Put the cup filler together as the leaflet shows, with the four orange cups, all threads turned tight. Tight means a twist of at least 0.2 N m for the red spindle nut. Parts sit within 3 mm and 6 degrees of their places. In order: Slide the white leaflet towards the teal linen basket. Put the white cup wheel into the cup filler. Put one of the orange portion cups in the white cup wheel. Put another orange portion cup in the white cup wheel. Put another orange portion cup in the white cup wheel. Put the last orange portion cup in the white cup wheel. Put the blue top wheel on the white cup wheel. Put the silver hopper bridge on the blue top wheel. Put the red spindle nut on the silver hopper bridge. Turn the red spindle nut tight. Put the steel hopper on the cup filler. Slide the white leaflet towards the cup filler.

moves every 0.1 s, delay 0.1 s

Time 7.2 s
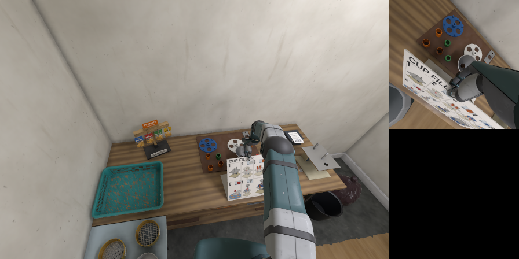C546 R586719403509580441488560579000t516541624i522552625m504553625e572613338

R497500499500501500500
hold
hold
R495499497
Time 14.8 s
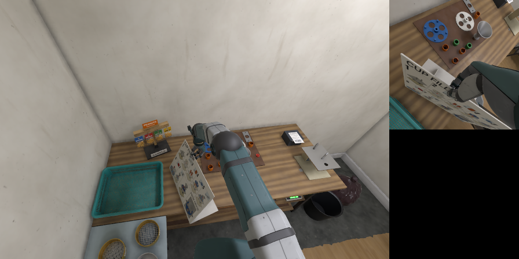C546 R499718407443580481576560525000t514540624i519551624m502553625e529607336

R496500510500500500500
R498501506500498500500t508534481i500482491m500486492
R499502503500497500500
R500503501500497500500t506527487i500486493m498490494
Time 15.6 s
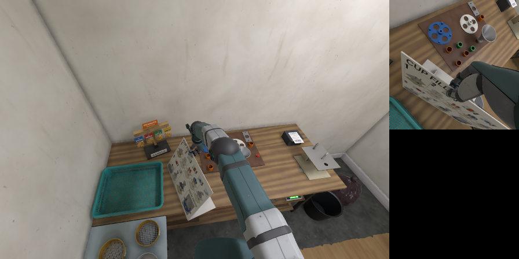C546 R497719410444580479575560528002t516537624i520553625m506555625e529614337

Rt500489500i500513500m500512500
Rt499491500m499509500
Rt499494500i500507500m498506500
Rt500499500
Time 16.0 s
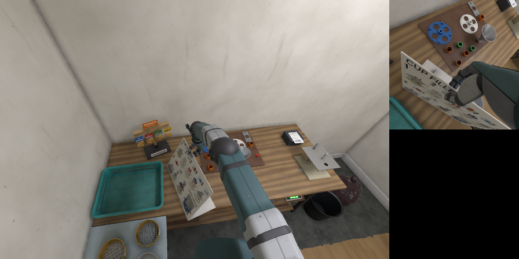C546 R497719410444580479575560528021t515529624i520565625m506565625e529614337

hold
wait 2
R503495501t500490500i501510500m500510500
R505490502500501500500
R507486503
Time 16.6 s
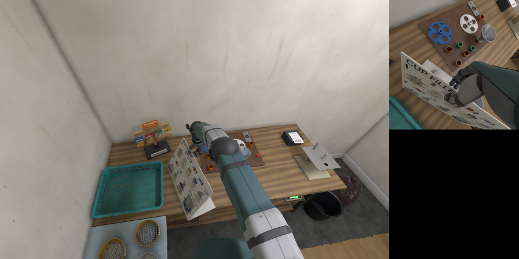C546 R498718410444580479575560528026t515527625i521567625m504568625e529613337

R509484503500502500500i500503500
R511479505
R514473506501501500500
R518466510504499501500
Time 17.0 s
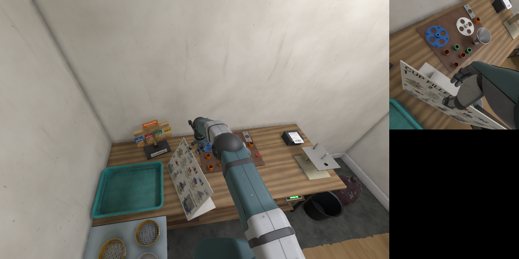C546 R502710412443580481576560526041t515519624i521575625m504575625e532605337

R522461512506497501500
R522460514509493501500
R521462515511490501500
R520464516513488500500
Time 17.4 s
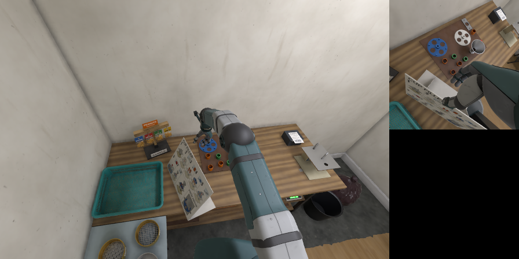C546 R510696417443580485573559535042t515519624i521575625m504575625e536594335

R520464517513487499500
R520464516513488498500
R520464516514488497500
R519465515514488496500
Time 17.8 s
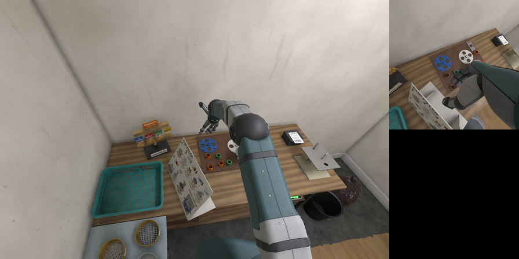C546 R519679425446584491564547560042t515519624i521575625m504575625e543580331

R519465515513489496500
R519465515513489495500
R518465516513489494500
R519466515513490493500
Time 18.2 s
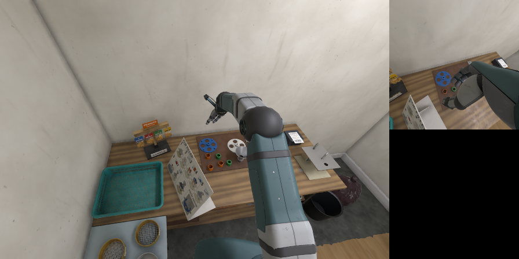C546 R526665432452588499556532576042t515519624i521575625m504575625e546574328

R518466514513490493500
R516469513512491493500
R515474511510493493500
R512479509508494494500
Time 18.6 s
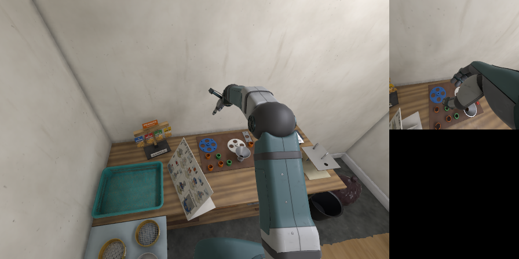C546 R534652438460591509546511588042t515519624i521575625m504575625e549568325

R508484507506496495500
R505491504504498498500
R502497502
R500500500500500500500
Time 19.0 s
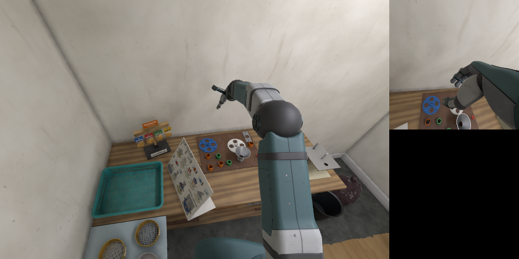C546 R538645442466593516541500591042t515519624i521575625m504575625e550566323

R500500500
hold
Rt500496500i499505501m500496498
Rt500487502i498514502m500481487
Rt500477500i496524500m501473471
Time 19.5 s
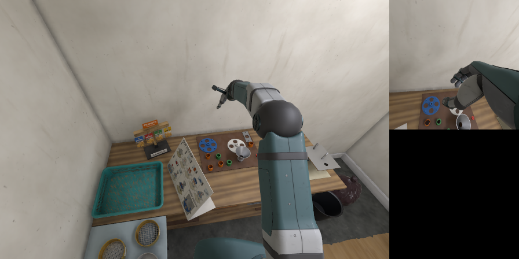C546 R538644442466593515541500591042t515518624i521576625m504575625e550566323

Rt500475499i495523498m502475457
Rt500482497i496515497m502487468
Rt500490498
Ri499502499m500499493
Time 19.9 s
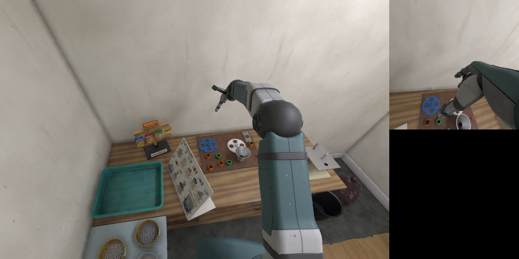C546 R538645442466593515541500591068t515490624i516604624m506544580e550566323

Rm500500495
hold
B500500495
B501500487
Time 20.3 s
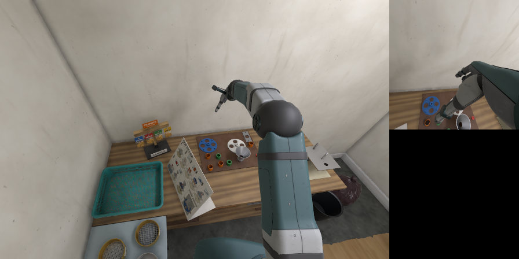C546 R538645442466593515541500591072t515488623i515605624m506544575e550566323

B502500477
R502500501 B503500469
B504500460
R501500500 B505500452
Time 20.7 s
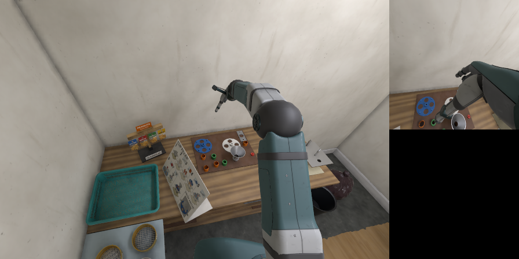C546 R538644442466593515541500591072t515488623i515605624m506544574e551566323

B505500444
R501500500 B505500438
B506500432
R502500499 B507500427
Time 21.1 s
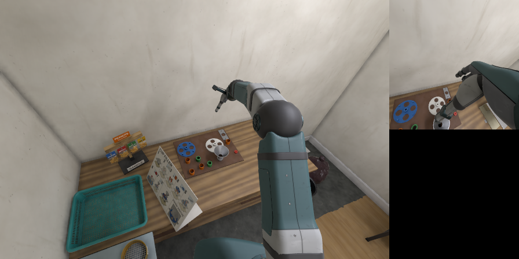C546 R538645442466593515541500591072t515488623i515605624m506544574e551566323

B507499422
B508499419
B508499417
B508499416
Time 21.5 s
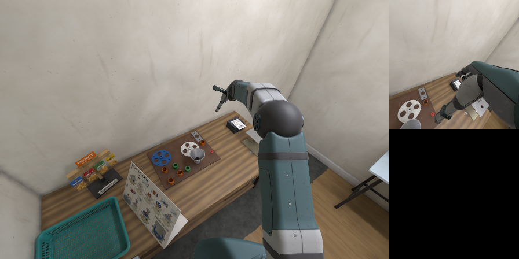C546 R539645442466593515541500591072t515488623i515605624m506544574e551566323

B507499416
B507499417
B507499419
B508499422
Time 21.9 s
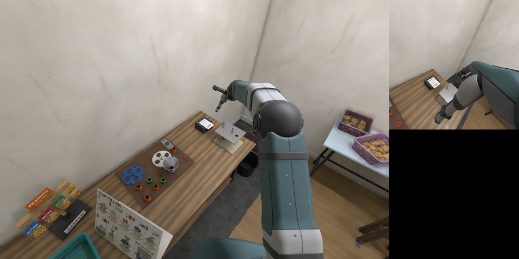C546 R538645441466593515541500591072t515488623i515605624m506544574e551566323

B507499427
B506500431
B506500437
R500499499 B505500444
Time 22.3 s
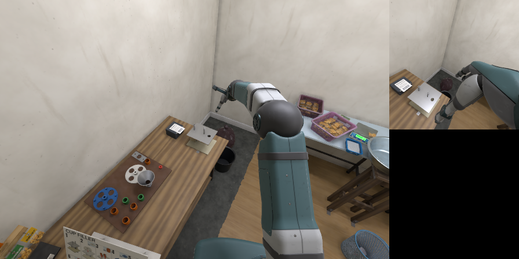C546 R538645441466593515541500591072t515488623i515605624m506544574e551566323

B504500451
R499500500 B504500459
B503500467
B502500476
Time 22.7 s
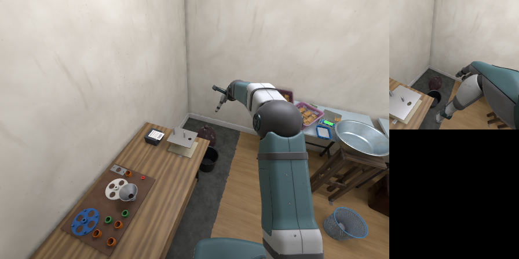C546 R538645442466593515541500591072t515488623i515605624m506544574e550566323

R500500500 B501500485
R499500499 B502500494
R499500500 B506500500
B516500501
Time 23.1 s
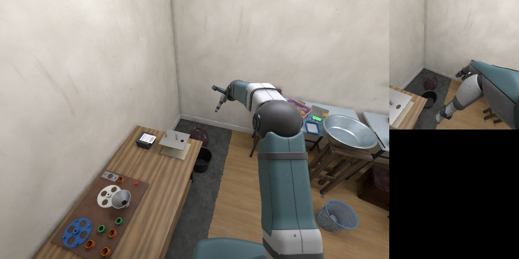C545 R538645442466593515541500591072t515488623i515605624m506544574e550566324

B528500501
B539500500
B547500500
B555500500
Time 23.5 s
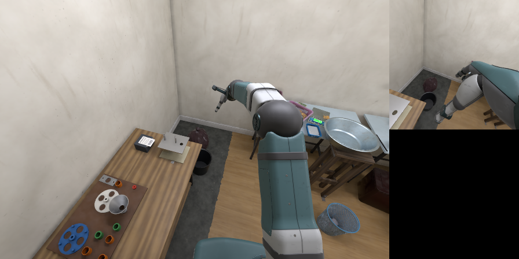C545 R538644442466593516541500591072t515488623i515605624m506544574e550566324

B561500501
B566500501
B568500500
B569500500
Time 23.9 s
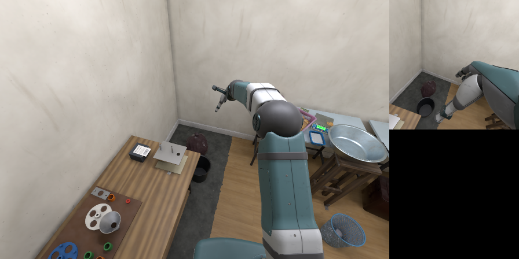C545 R538644442466593516541500591072t515488623i515605624m506544574e550566323

B567500500
B564500500
B559500500
B552500500
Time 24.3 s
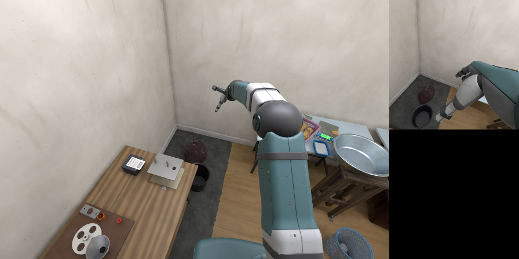C546 R538645442466593515541500591072t515488623i515605624m506544574e550566323

B544500500
B535500499
B524500500
B513500500
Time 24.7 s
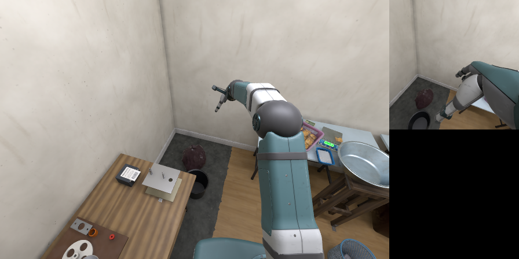C546 R538645441466593515541500591072t515488623i515605624m506544574e550566322

B504500502
B500500507
B499500515
B500500524
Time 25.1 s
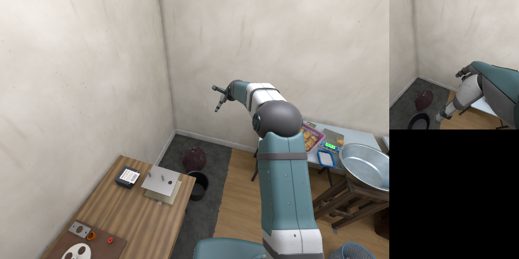C546 R538645442466593515541500591072t515488623i515605624m506544574e550566323

R499501501 B500500533
R498500500 B500500541
B500500548
B500500555
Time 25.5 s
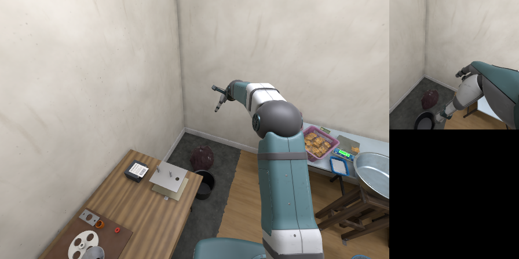C546 R537645442466593515541500591072t515488623i515605624m506544574e549566323

R500500500 B500500561
B500500567
R499500499 B500500572
B500500576
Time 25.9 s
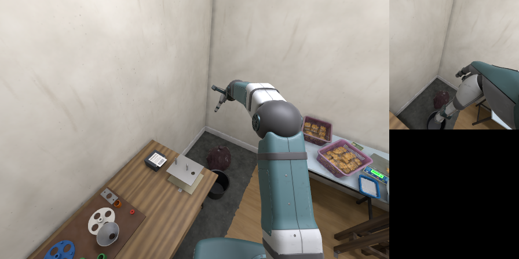C546 R537645442466593515541500591072t515488623i515605624m506544574e550566323

B500500579
R500499500 B500500582
B500500584
B500500585
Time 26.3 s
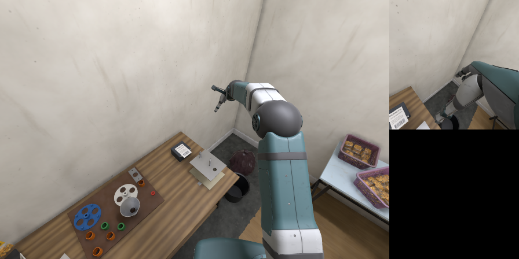C546 R537645441465593515541500591072t515488623i515605624m506544574e550566323

B500500585
B500500584
B500500583
B500500581
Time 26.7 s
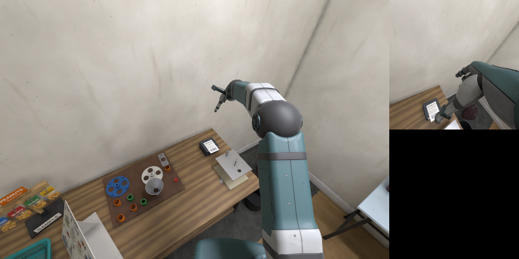C546 R537644442466593515541500591072t515488623i515605624m506544574e548566323

B500500577
B500500572
B500500568
B500500563
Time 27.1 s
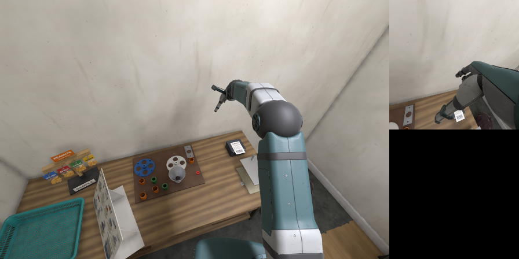C546 R537644442466593515541500591072t515488623i515605624m506544574e550566323

B500500557
R500500500 B500500549
R501500500 B500500542
B500500534
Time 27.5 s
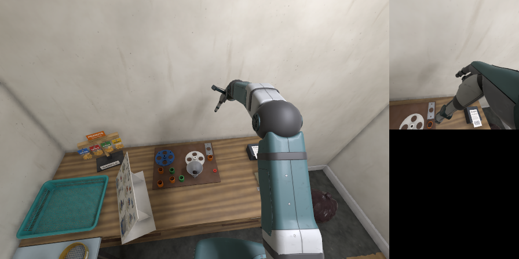C546 R537644442466593515541500591072t515488623i515605624m506544574e550566323

R501500500 B500500527
R501500500 B500500518
B500500510
R502500500
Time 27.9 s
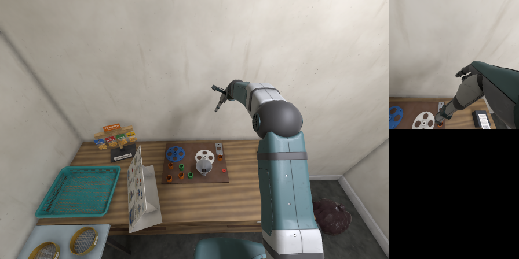C546 R538644442466593515541500591072t515488623i515605624m506544574e550566323

hold
hold
hold
hold
hold
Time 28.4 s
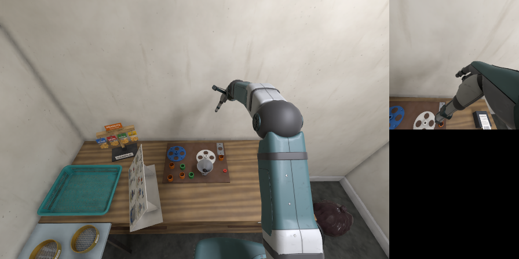C546 R538645442466593515541500591072t515488623i515605624m506544574e551566323

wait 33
R500501500
R500503500e500503500
R501507500e500507500
R501510500e500511500
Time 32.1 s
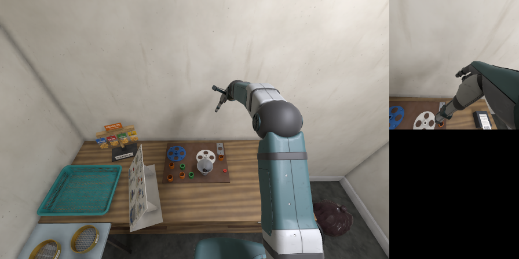C546 R538645442466593515541500591072t515488623i515605624m506544574e550566323

R500513500e500514500
R500516500e500516500
R500519500e500519500
R500522500e500521500
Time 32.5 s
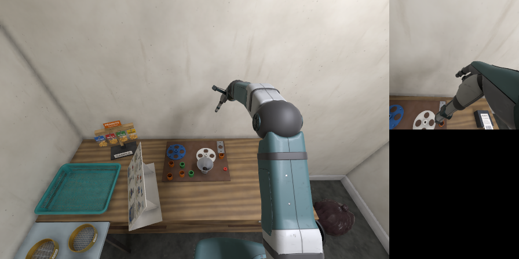C546 R538645442466593515541500591072t515488623i515605624m506544574e550565323

R500525500e500523501
R500525500e500522501
R500522500e500521500
R500520500e500520500
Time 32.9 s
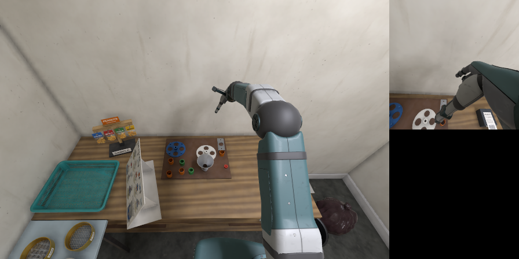C546 R538646442466593515541500591072t515488623i515605624m506544574e550566324

R500520499e500520500
R500521500e500520500
R500520500e500520500
R501518500e500520499
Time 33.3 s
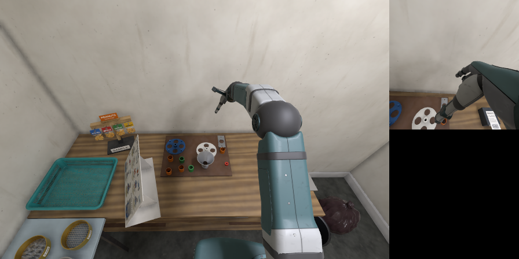C546 R538647442466593515541500591072t515488623i515605624m506544574e550566324

R501519500e500521499
R500521500e500522500
R500523500e500522500
R500522500e500521500
